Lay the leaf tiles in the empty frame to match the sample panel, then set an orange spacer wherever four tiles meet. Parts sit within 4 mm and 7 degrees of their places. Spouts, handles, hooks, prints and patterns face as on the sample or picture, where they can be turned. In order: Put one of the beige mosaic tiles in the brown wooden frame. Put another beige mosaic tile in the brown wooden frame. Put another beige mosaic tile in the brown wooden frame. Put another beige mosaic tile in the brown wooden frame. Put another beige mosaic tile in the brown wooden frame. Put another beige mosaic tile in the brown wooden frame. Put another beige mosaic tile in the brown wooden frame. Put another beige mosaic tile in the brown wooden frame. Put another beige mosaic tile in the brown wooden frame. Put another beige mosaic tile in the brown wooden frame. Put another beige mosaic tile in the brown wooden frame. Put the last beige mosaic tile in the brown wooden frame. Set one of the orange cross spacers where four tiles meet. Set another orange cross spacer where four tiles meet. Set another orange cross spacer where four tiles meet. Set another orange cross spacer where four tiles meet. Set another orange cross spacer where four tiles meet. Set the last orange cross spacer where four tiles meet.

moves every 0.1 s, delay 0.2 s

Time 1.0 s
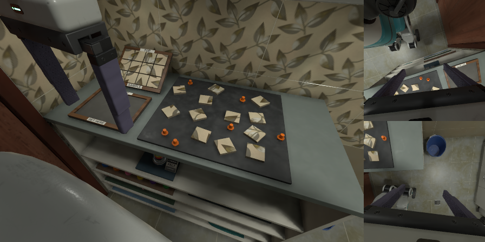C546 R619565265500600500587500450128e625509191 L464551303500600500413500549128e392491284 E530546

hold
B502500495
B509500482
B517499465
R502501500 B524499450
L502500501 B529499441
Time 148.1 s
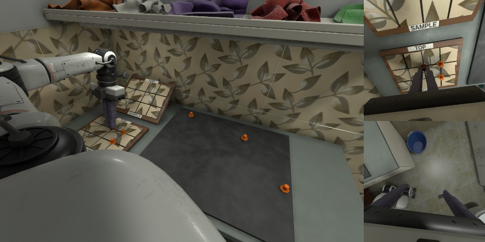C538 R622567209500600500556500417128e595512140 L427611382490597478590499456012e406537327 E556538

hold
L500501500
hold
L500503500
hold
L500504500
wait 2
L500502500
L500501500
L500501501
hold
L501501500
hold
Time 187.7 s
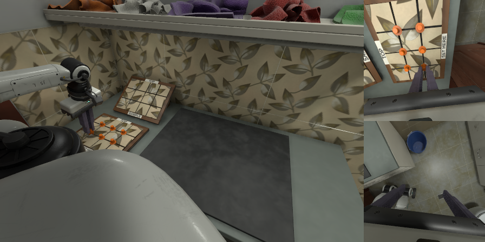C538 R622568209500600500556500417128e595512140 L407612376477597509461500408012e391537302 E556538

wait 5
L500501500
L500503499500501500520
L500502500
L500499500
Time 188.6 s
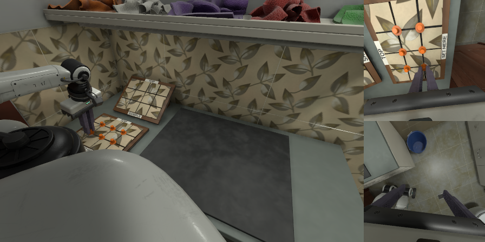C538 R622568208500600500556500417128e595512139 L407613376478597509461500408012e391537302 E556538

L500499500
hold
hold
hold
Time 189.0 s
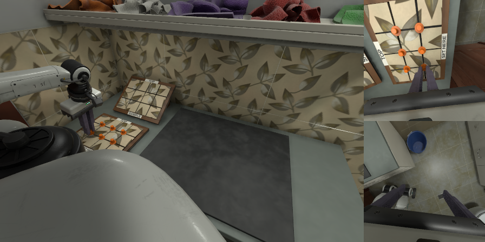C538 R622568208500600500556500417128e595512139 L407613376478597509461500408012e391537302 E556538

hold
hold
L500495500e500503500
L500488499e499501497
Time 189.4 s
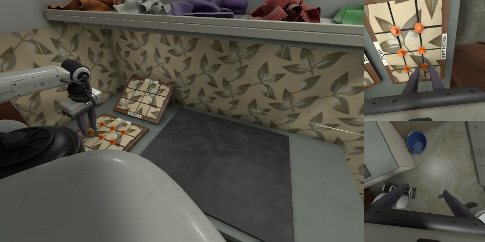C538 R622568208500600500556500417128e595512139 L407613376478597509461500408032e391537302 E556538

L501480495500500499500e498498494
L502473491499500497500e497498491
L502470489499500497500
L502469488498500497538
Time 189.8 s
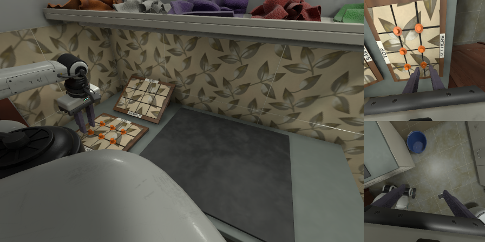C538 R622567209500600500556500417128e595512139 L407607375478597509461500408032e391537300 E556538

L504462483498500496500
L505458481498500495500e498494490
L502473487e499499495
L501492495
